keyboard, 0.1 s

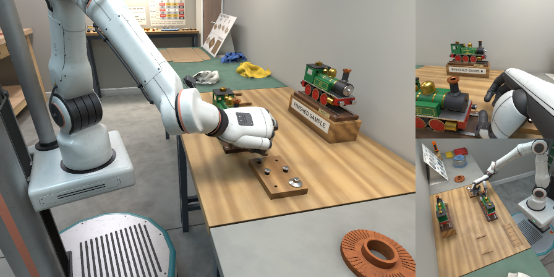R 124 364 655, 17 78 60, 97 -24 4, 11, tips 24 44 155, 25 90 156, 9 62 105, -14 57 94, -30 55 85. Base. Camera 1260, 0 48 88, 100 -1 0

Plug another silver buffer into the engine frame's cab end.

> d1 r4 s4 i3 e2 j2
